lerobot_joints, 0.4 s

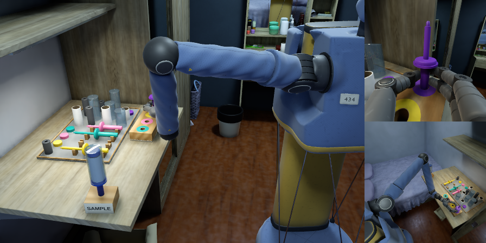R joints -47 117 -67 120 -60 -9 9, -289 -832 941, -96 -26 -10, -26 97 0, 15, tips 0 -20 176, 15 17 177, -15 18 177. Torso joints 616. Base. Camera 1242 -714 1658, -88 1 -48, 3 100 -2
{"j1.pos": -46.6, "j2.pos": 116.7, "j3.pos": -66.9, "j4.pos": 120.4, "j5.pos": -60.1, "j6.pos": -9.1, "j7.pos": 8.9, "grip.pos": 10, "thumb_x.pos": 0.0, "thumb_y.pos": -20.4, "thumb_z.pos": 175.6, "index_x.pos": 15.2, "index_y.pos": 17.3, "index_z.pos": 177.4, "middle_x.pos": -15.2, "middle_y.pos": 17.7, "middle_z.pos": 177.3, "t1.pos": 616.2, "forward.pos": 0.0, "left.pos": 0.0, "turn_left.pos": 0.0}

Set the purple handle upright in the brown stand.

{"j1.pos": -46.7, "j2.pos": 116.2, "j3.pos": -66.4, "j4.pos": 120.2, "j5.pos": -60.6, "j6.pos": -9.3, "j7.pos": 9.2, "grip.pos": 1, "thumb_x.pos": 0.0, "thumb_y.pos": 0.9, "thumb_z.pos": 166.0, "index_x.pos": 15.2, "index_y.pos": 1.2, "index_z.pos": 170.9, "middle_x.pos": -15.2, "middle_y.pos": 1.1, "middle_z.pos": 170.8, "t1.pos": 616.2, "forward.pos": 0.0, "left.pos": 0.0, "turn_left.pos": 0.0}
